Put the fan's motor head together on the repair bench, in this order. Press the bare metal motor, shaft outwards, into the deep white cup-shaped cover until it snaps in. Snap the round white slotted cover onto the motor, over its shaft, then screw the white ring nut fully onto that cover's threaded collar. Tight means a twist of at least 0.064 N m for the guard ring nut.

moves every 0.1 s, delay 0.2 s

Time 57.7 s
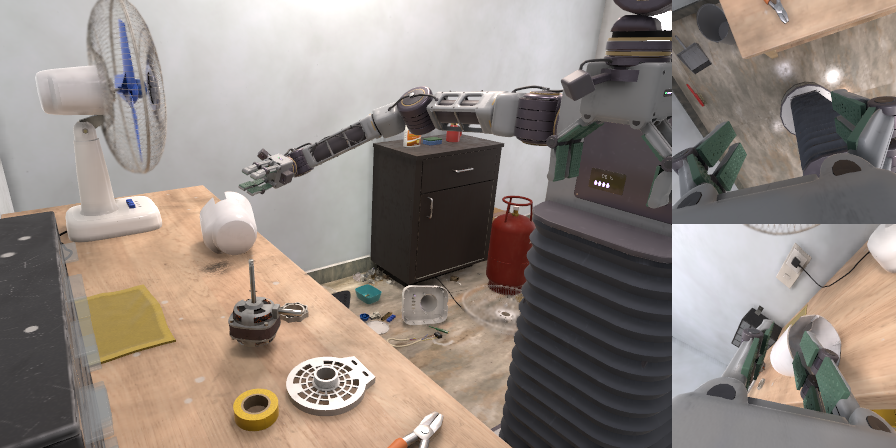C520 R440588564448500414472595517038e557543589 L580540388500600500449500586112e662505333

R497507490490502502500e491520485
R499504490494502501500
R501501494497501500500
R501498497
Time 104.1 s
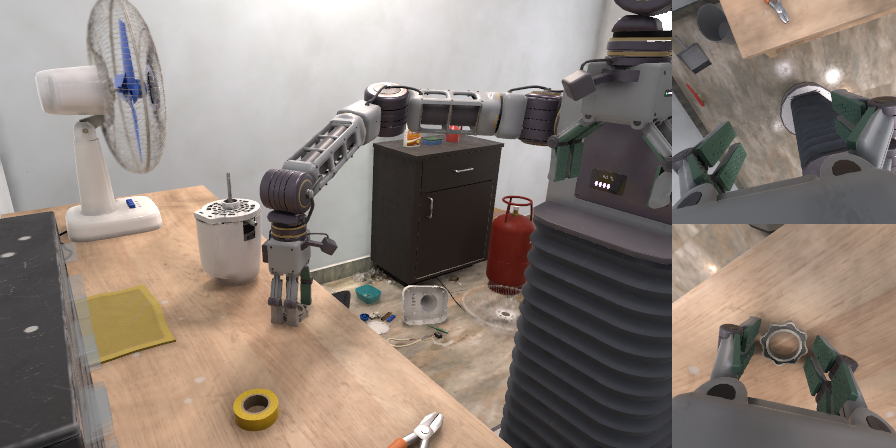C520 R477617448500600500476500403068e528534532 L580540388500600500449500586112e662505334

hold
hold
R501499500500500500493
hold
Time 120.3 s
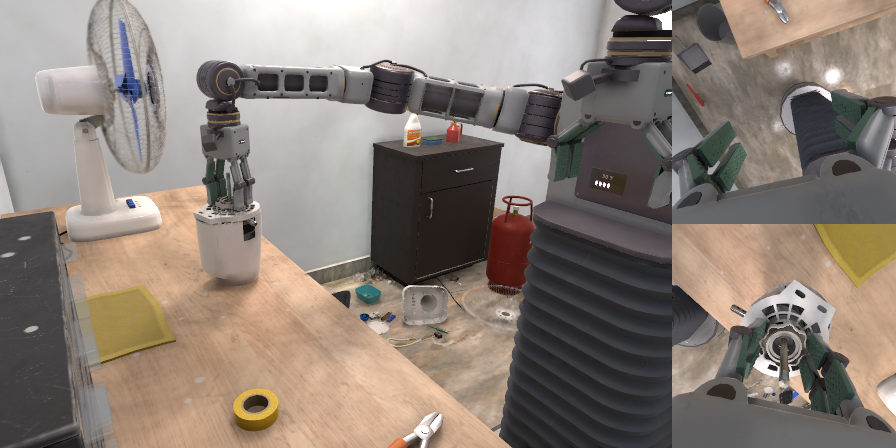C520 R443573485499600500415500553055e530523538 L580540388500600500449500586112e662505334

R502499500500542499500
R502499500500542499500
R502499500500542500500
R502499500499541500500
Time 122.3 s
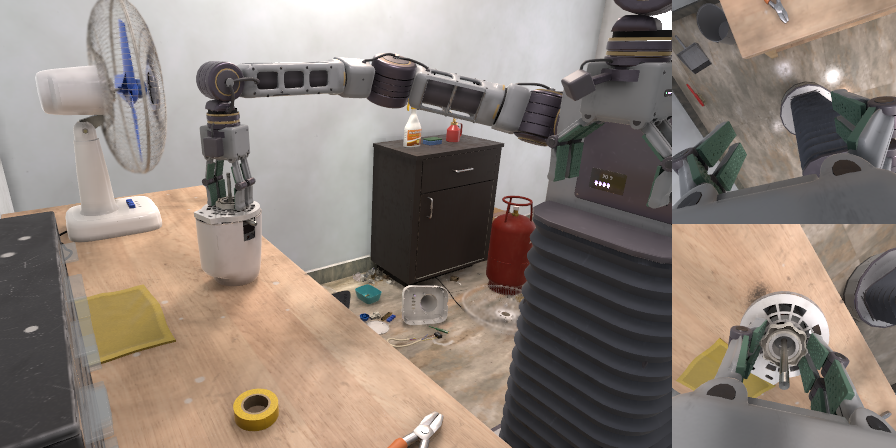C520 R443574485500600500589500454055e531518536 L580540388500600500449500586112e662505334

hold
hold
hold
hold
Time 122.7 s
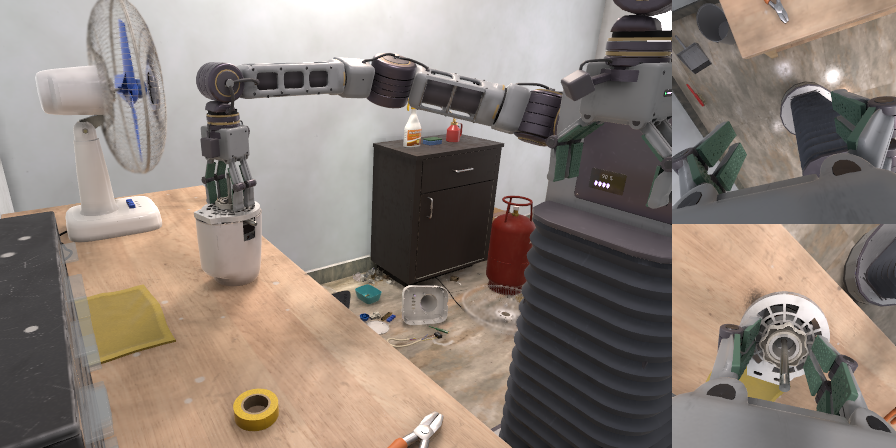C520 R443574485500600500581500441068e531518537 L580540388500600500449500586112e662505334

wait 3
R501498500500486500500
R502498500500472500500
R502498499500464500500
R502498500500460501500
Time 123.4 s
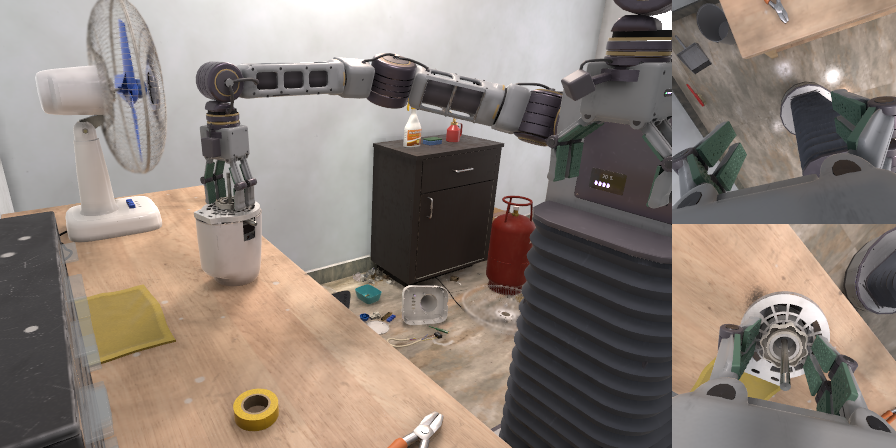C520 R442574485500600500588500453068e531518536 L580540388500600500449500586112e662505333

R502498500500458501500
R502498500500458500500
R502498500500458500500
R502499500500458500500
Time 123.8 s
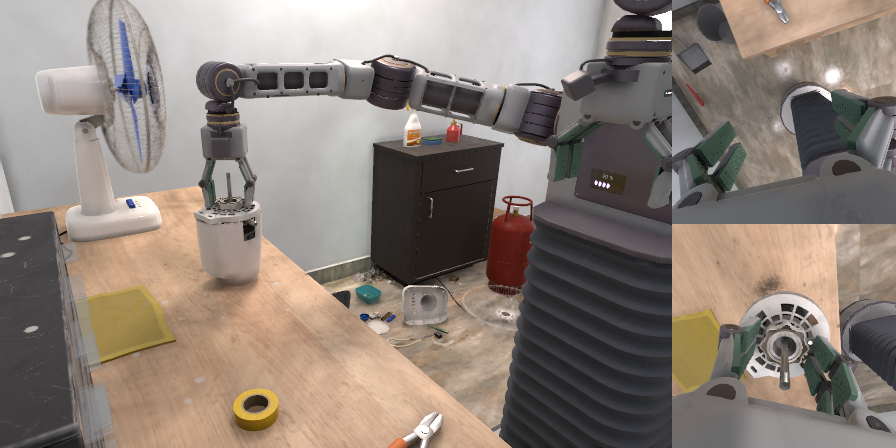C520 R442574485500600500600500509068e531519537 L580540388500600500449500586112e662505333

R502498500500458500500
R502498500500458501500
R502498500499458501500
R502498500500459500500
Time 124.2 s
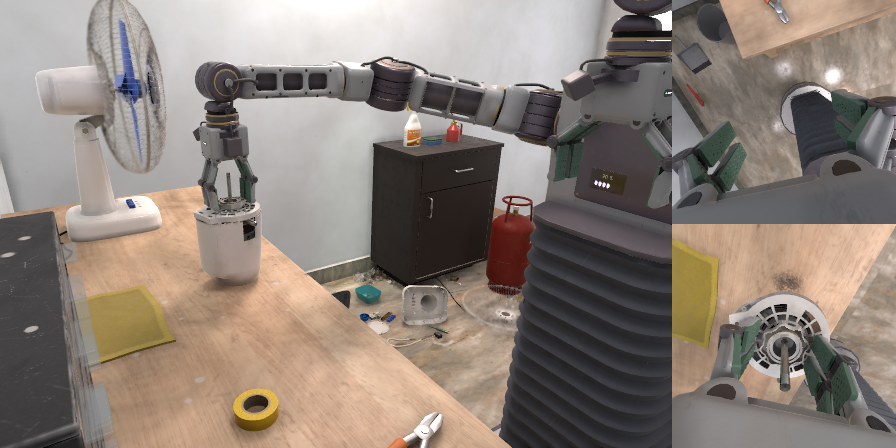C520 R442574485500600500576500565068e530521536 L580540388500600500449500586112e662505334

R502498501500459500500
R502498500500458500500
R502498500500458500500
R502498500500458501500
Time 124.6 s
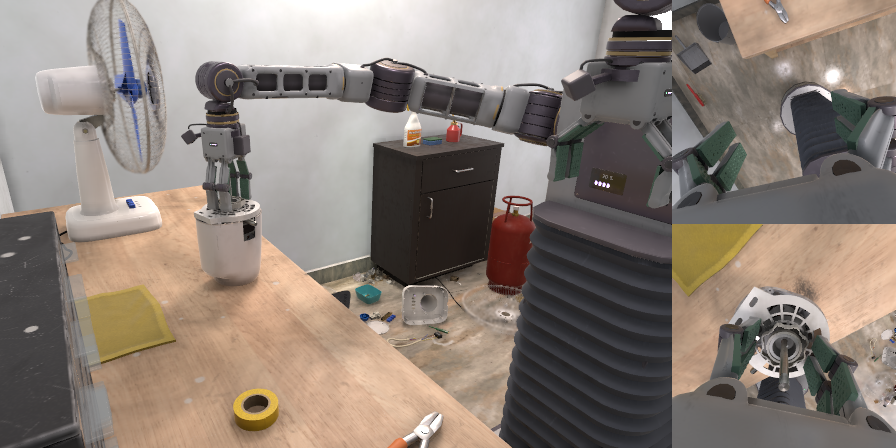C520 R442574485500600500524500597068e530521537 L580540388500600500449500586112e662505334

R502498500500458501500
R502498500500458500500e500499493
R502498500500458500500
R502498500499458500500
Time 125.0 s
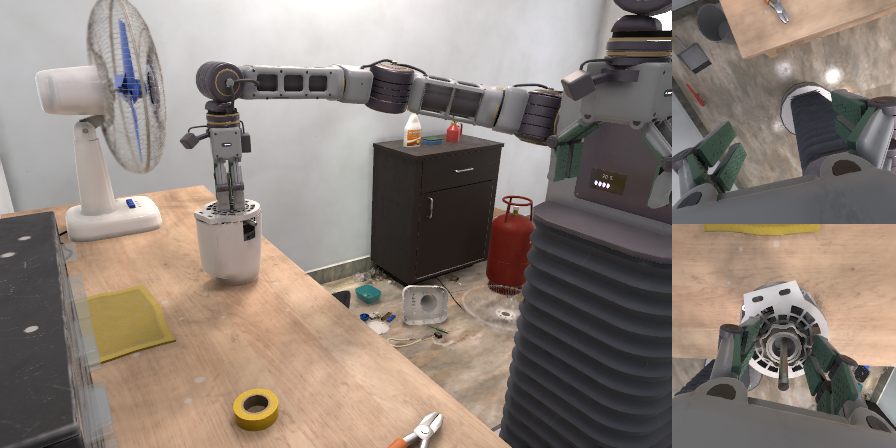C520 R442574485500600500464500593068e530522537 L580540388500600500449500586112e662505333

R502498500499458500500
R502498501500458500500
R502498500500458501500
R502499500500458501500
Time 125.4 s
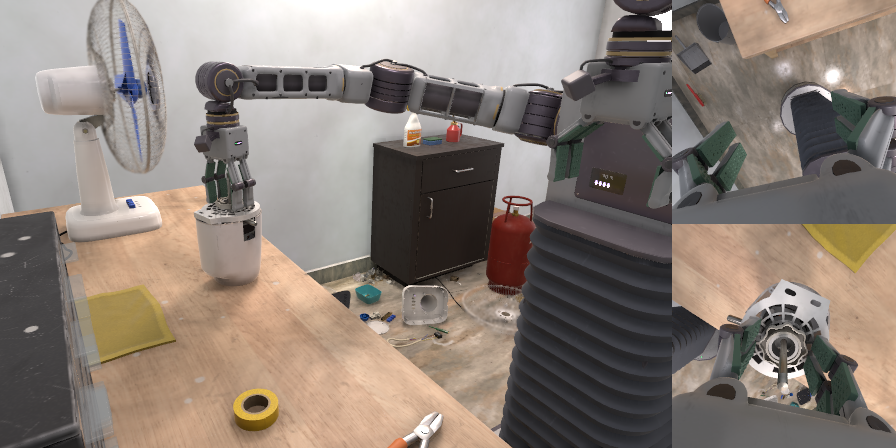C520 R442574485500600499416500555068e530522537 L580540388500600500449500586112e662505333

R502498500500458500500
R502498500500458500500
R502498500500459500500
R502498500500458501500
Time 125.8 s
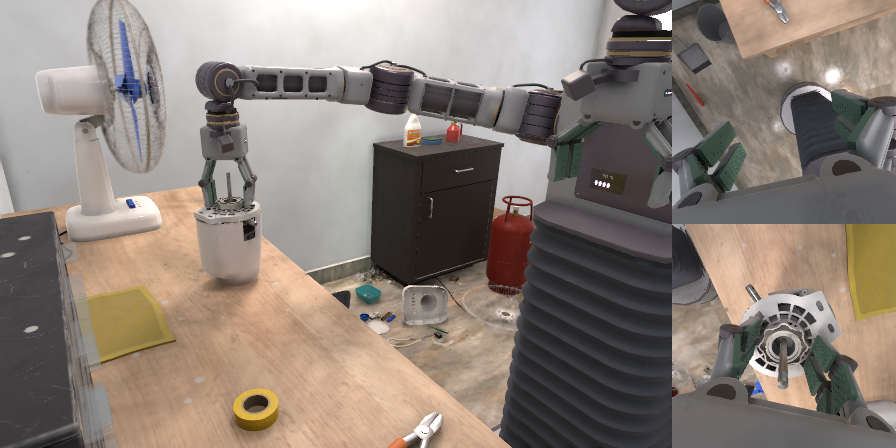C520 R442574485500600500400500496068e530523537 L580540388500600500449500586112e662505333

R502498500500458501500
R502498500500458500500
R502498500500458500500
R502498499500459500500e500500493
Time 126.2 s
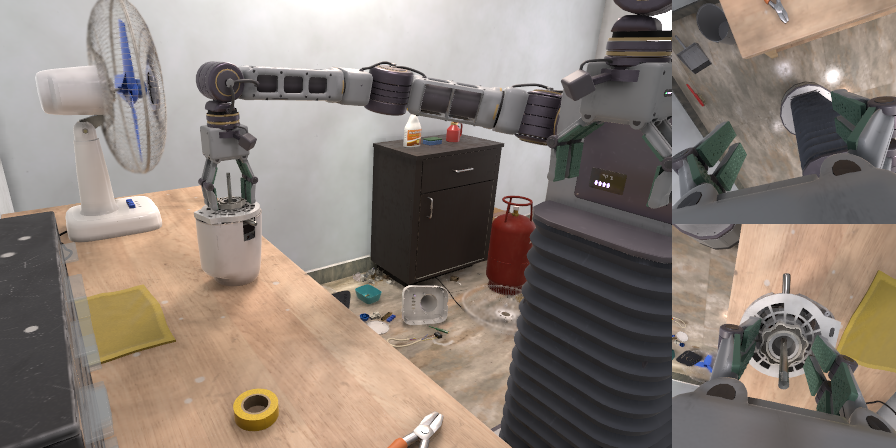C520 R442574485500600500421500439068e530524537 L580540388500600500449500586112e662505333

R502498500500459500500
R502498500500458500500
R502498500500460501500
R502498500500463501500
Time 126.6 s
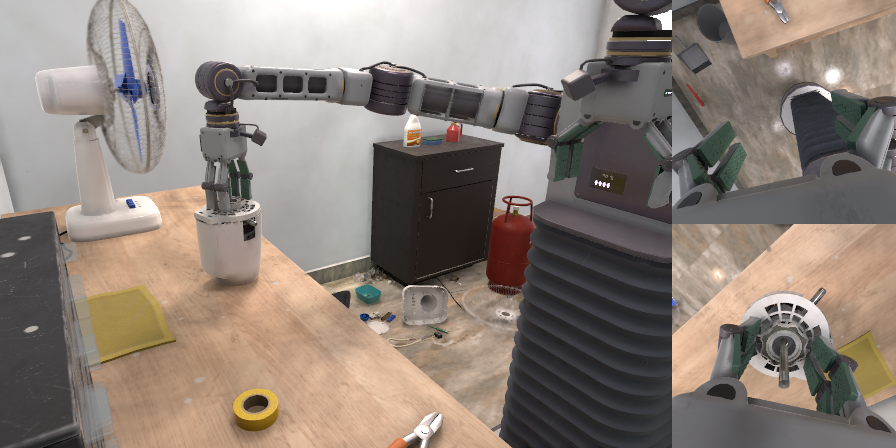C520 R442574485500600500470500405068e530524537 L580540388500600500449500586112e662505333

R502498500500474500500
hold
R502498500500498500500
R502498500500500500481
